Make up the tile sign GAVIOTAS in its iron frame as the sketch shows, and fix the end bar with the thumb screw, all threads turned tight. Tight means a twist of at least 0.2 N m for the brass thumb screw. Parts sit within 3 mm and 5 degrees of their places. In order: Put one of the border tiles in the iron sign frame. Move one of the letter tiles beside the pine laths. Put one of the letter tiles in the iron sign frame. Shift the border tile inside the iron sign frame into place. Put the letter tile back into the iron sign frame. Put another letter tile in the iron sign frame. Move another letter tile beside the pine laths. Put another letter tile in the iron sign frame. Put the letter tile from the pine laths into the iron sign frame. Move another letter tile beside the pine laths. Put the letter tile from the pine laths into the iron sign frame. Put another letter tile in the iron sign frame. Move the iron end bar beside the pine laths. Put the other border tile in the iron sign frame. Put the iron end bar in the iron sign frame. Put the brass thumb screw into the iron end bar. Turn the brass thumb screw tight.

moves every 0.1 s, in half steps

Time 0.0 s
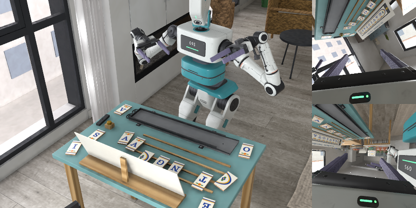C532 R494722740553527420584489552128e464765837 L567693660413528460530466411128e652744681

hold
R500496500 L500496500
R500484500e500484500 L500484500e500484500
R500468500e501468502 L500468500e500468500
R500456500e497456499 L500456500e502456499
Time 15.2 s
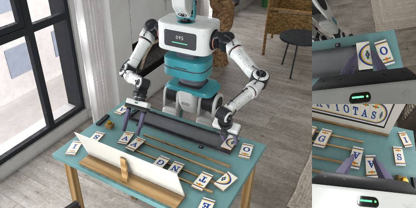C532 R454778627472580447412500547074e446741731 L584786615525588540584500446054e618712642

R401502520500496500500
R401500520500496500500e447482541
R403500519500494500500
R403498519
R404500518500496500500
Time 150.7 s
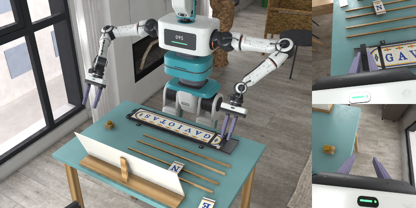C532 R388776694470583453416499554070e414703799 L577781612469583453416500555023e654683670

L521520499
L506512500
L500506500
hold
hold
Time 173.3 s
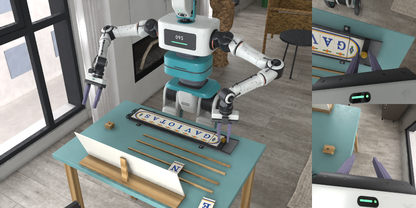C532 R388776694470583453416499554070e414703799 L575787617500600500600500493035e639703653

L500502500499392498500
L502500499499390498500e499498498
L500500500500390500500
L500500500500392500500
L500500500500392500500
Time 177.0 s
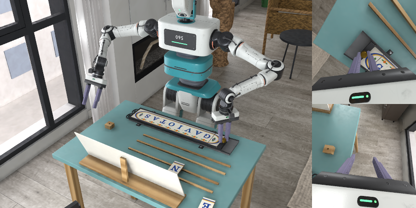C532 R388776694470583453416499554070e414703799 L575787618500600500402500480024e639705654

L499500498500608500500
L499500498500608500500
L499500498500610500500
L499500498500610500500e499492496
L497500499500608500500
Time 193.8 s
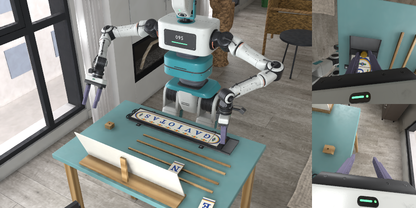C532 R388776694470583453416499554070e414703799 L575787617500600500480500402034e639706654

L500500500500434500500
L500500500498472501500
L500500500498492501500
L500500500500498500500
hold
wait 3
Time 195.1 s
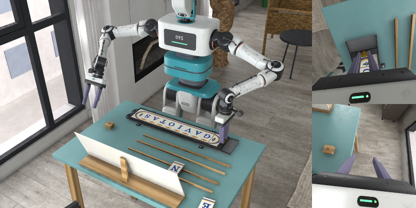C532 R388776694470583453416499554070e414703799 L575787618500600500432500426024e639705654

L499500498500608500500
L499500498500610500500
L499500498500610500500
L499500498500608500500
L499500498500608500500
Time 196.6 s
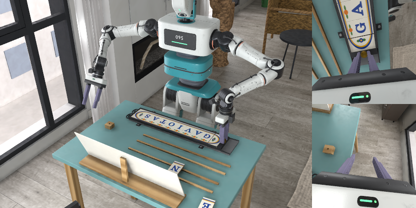C532 R388776694470583453416499554070e414703799 L575787617500600500558500581025e639703653

L500498500500610500500
L498500501498612501500
L498500501500612500500
L498500501500612500500
L500500500500612500500
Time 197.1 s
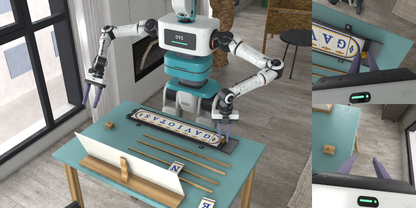C532 R388776694470583453416499554070e414703799 L575787617500600500598500480025e639703653

L500500500501604502500
L500500500501564502500
L500500500500524500500
hold
hold
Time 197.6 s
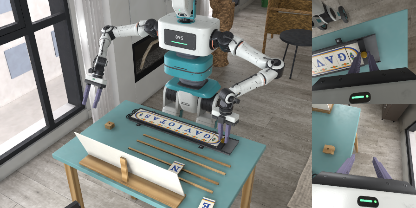C532 R388776694470583453416499554070e414703799 L575787617500600500577500436025e639703653

L500500500500500500514
hold
hold
hold
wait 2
L500488500
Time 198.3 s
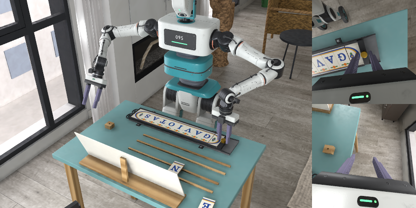C532 R388776694470583453416499554070e414703799 L575787617500600500577500436038e639703653

L500474500
L504458499500498500500
L510448492500494500532
L526446479500484500500
L544454469502476499500
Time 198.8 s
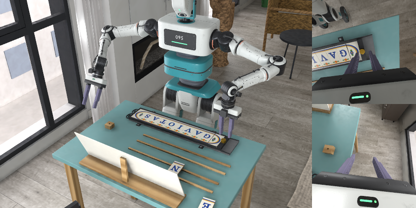C532 R388776694470583453416499554070e414703799 L578775615500600500581500441038e642698654

L552462461502472499500
L554470461500470500500
L554472461499468498500
L552472461499470498500
L546474464500472500500
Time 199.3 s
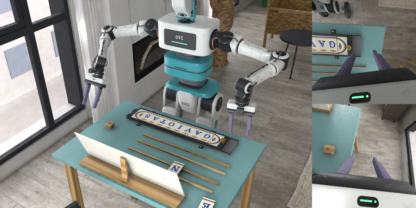C532 R388776694470583453416499554070e414703799 L591767605500600500593500464070e645694657

L540478470500476500500
L532484477499482498500
L525488482499486498500
L517492487500492500500
L508496493500496500500
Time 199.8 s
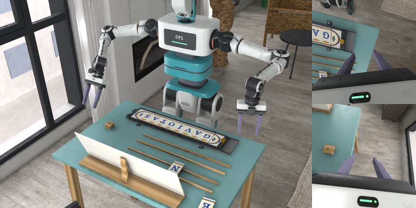C532 R388776694470583453416499554070e414703799 L600762598500600501598500482070e646693658

L503498497
hold
hold
hold
hold
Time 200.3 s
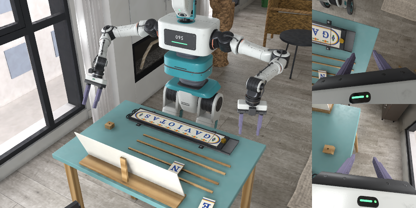C532 R388776694470583453416499554070e414703799 L601761598500600500598500483070e646693658

hold
hold
hold
hold
hold
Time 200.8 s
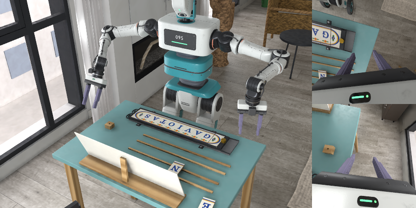C532 R388776694470583453416499554070e414703799 L601761598500600500598500483070e646693658

done
